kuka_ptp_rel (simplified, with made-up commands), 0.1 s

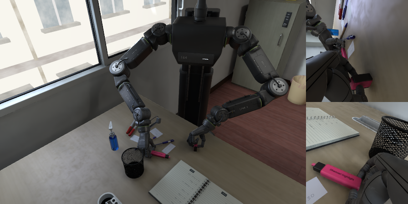R joints 53 42 -86 86 30 -31 85, 571 -134 -2, 4 43 -90, 100 -10 0, 12, tips 14 21 90, 15 55 91, 5 37 62, -8 34 56, -18 33 50. L joints 42 41 -77 103 27 -31 -21, 502 62 19, 61 5 -79, -8 100 0, 6, tips 14 -25 91, 15 -52 92, 5 -37 62, -8 -34 56, -18 -33 50. Torso joints 712. Camera 1175 62 774, -77 -23 -59, -26 96 -4

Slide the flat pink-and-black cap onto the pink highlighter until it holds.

R: PTP_REL {A1 0.13, A2 0.02, A3 -0.03, A4 0.02, A5 0.17, A6 -0.04, A7 -0.09}
R: GRIP(7.7)
L: PTP_REL {A1 0.23, A2 0.15, A3 0.03, A4 0.37, A5 0.23, A6 -0.29, A7 0.01}
L: GRIP(2.3)
L: SET_thumb({thumb_x -0.4, thumb_y 0.0, thumb_z -0.9})
